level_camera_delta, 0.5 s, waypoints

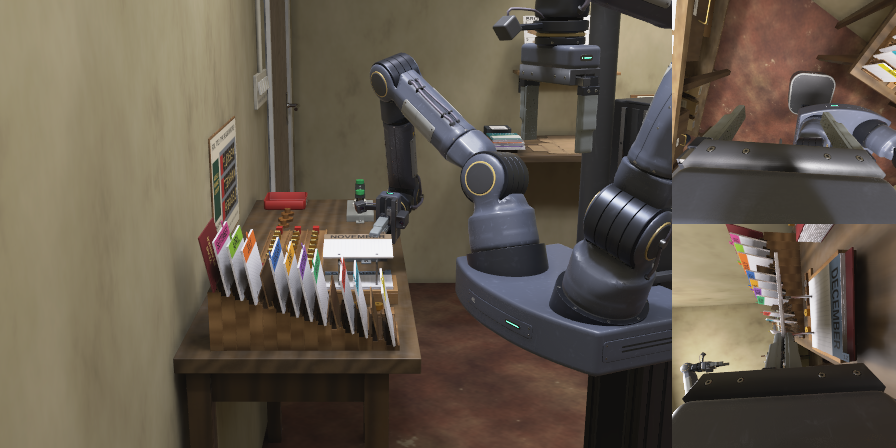R 81 498 1801, -36 20 -91, 1 98 21, 3. L 290 175 1116, 0 100 0, -37 0 93, 110. Base. Camera 619, 0 25 97, 100 1 0

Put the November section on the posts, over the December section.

R500519500501500500497 B500500500
